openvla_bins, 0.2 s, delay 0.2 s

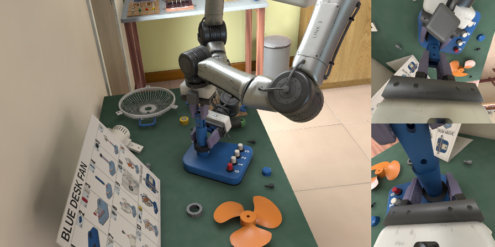R 54 50 1221, -57 68 -46, -79 -29 54, 54. L 44 -34 1163, 9 82 56, 89 18 -41, 21. Base. Camera 812, -9 -83 -55

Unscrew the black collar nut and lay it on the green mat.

128 128 128 123 81 97 121 128 128 128 128 128 128 1 128 128 128
